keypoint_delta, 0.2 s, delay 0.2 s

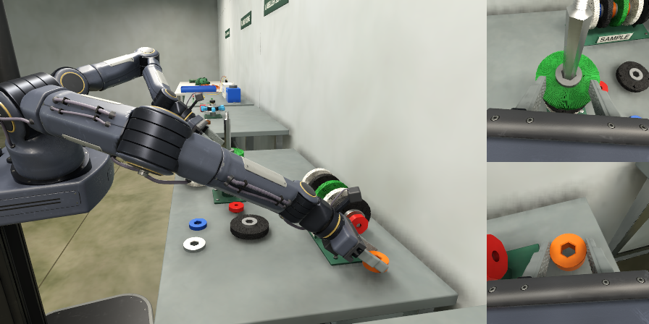R 288 414 565, 80 59 -3, -3 0 -100, 51. L -86 276 993, 78 62 -9, -11 0 -99, 62. Base. Camera 467, 0 32 95, 100 0 0

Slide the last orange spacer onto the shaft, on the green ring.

R440424519499500492500500511 L431523548508503522489504523 B500500500
